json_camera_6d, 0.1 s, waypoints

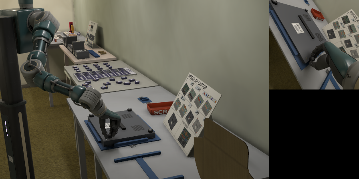R -109 196 1646, 5 96 28, 66 -24 71, 16, tips 15 30 124, 24 62 125, 6 61 125, -10 43 56, -22 41 51. Base. Camera 704, -4 -96 -28
{"arm": {"position": [-0.109, 0.196, 1.646], "rotation": [-0.745, -0.152, 0.649, 0.665, -0.238, 0.708], "gripper": 0.016, "thumb": [0.015, 0.030, 0.124], "index": [0.024, 0.062, 0.125], "middle": [0.006, 0.061, 0.125], "ring": [-0.010, 0.043, 0.056], "little": [-0.022, 0.041, 0.051]}, "base": [0.000, 0.000, 0.000]}

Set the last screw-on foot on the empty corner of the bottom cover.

{"arm": {"position": [-0.115, 0.199, 1.652], "rotation": [-0.739, -0.153, 0.656, 0.672, -0.242, 0.700], "gripper": 0.003, "thumb": [0.016, 0.041, 0.122], "index": [0.023, 0.058, 0.124], "middle": [0.006, 0.054, 0.122], "ring": [-0.010, 0.043, 0.056], "little": [-0.021, 0.041, 0.051]}, "base": [0.000, 0.000, 0.000]}
